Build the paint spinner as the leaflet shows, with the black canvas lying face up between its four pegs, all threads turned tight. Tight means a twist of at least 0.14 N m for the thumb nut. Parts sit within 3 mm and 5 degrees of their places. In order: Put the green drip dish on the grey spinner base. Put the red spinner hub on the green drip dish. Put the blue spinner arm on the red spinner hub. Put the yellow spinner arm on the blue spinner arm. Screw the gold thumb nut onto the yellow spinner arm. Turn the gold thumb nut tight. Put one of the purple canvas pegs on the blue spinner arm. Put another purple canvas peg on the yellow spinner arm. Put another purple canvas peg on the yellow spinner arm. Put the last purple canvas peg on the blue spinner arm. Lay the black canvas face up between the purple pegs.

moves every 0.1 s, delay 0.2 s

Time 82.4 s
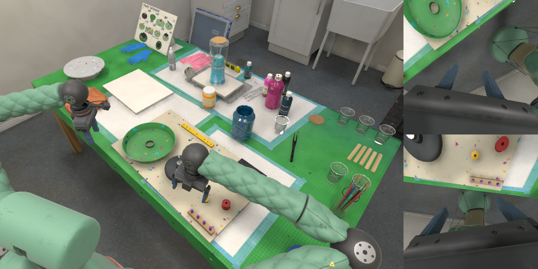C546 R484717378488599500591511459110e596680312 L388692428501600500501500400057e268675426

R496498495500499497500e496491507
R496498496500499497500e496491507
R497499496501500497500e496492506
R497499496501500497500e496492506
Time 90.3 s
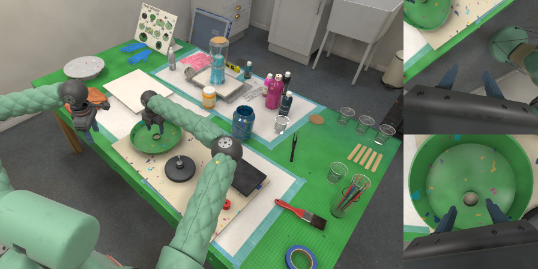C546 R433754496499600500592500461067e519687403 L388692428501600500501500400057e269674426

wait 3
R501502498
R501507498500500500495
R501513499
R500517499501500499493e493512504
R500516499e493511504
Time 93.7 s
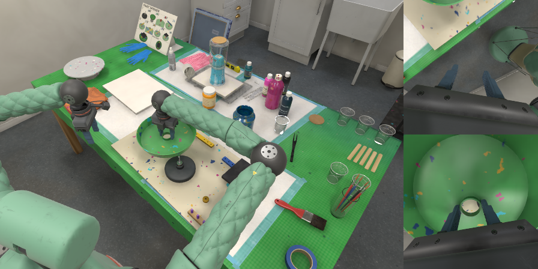C546 R456728461500600501592500461048e550671381 L388692428501600500501500400057e268674426

R522490467e522497477
R517502473
R512514481
R507520489
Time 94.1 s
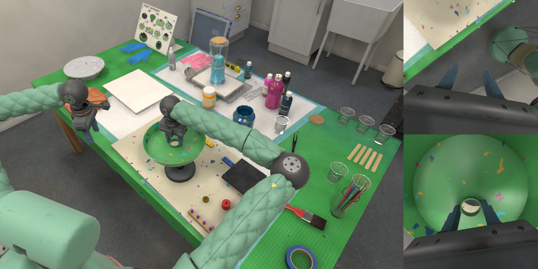C546 R466724444500600500592501461048e566668365 L388692428501600500501500400057e268674426

R504521495
R501515498
R500507499
R500502499
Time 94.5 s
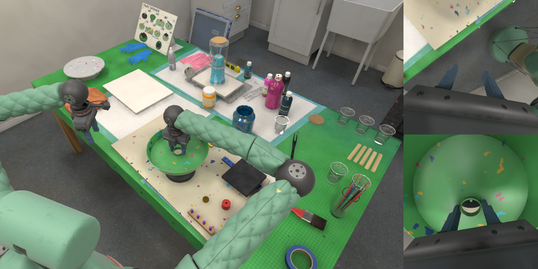C546 R468732441500600500592500461048e568673364 L388692428501600500501500400057e268675426

hold
hold
R501504498
R501511498e499507503
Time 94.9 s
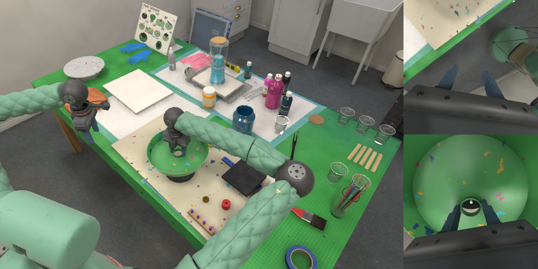C546 R468734441500600500592500461048e568674364 L388692428501600500501500400057e268675426

R501521498e498511505
R500528499e499516506
R500530499e499520507
R501528498e499518506
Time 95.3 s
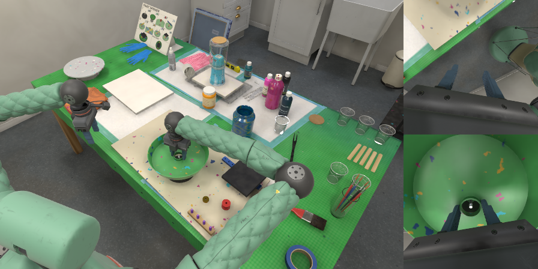C546 R468743441500600500592500461048e569678365 L388692428501600500501500400057e268675426

R501524498
R500518499
R500511499
R500507498
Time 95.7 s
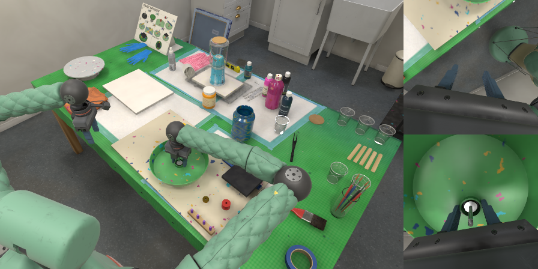C546 R469754441500600500592500461048e569683366 L388692428501600500501500400057e268674426

R500503498
hold
hold
R500498499
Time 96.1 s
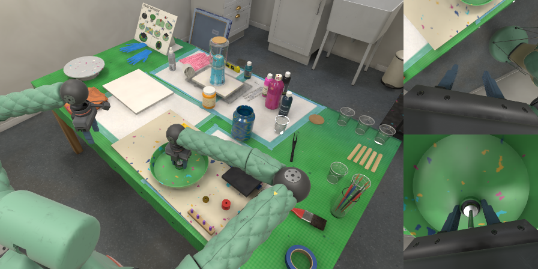C546 R469757441500600500592500461048e569685366 L388692428501600500501500400057e268675426

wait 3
R501498498500500500513
hold
R500498499
hold
hold
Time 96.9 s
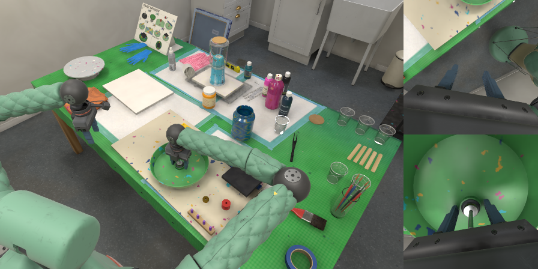C546 R468757441500600500592500461060e569685366 L388692428501600500501500400057e268675426

R501495498
R500488498
R500475498
R500463499
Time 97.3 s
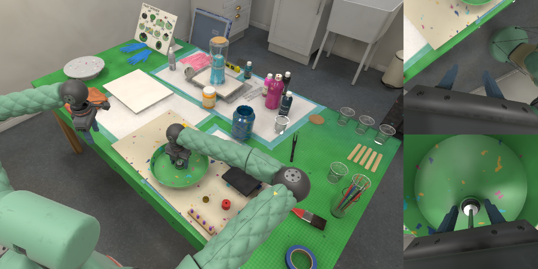C546 R468755441500600500592500461060e569684366 L388692428501600500501500400057e268675426

R502457498e498480497
R504458495
R511467489
R520479481
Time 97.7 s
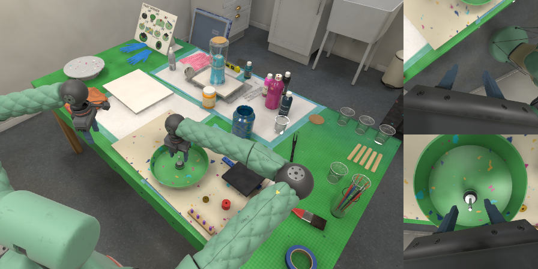C546 R469740441500600500592500461060e569678364 L388692428501600500501500400057e268675426

R530492473
R536502467e527506464
R539507464e527507460
R540508462
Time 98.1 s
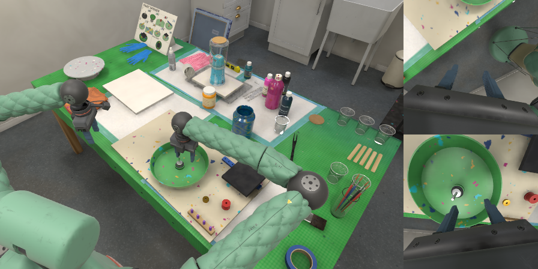C546 R479733432500600500592500461060e576674354 L388692428501600500501500400057e268675426

R541509462
R541509462500500500497
R541509462e522514450
R540509463e519511449
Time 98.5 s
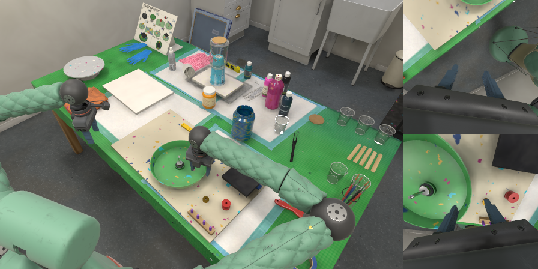C546 R496737416500600500592500461060e588678334 L388692428501600500501500400057e268675426

R539509464
R537509466
R530513472
R522519480
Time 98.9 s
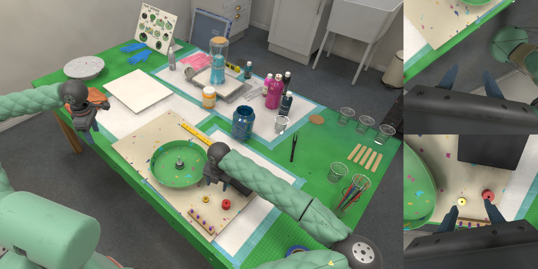C546 R515742398500600501592501461057e599685303 L388692428501600500501500400057e268675426

R513522488
R505520495e501506497
R501514498
R499509499
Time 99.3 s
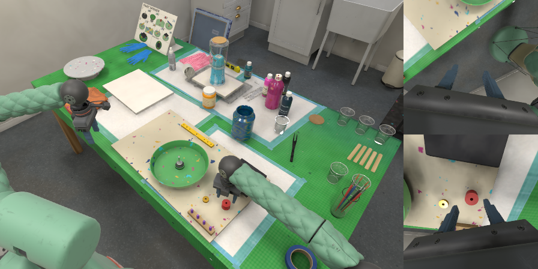C546 R522752392499600500592501461057e601690294 L388692428500600500501500400057e268675426

R499504499
hold
hold
hold
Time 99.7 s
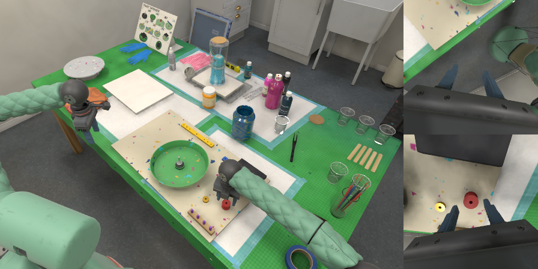C546 R522754392500600500592500461057e601691294 L388692428500600500501500400057e268675426

hold
hold
R499499500
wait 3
R499502499500500500497
R500507499
R500513499499500499495
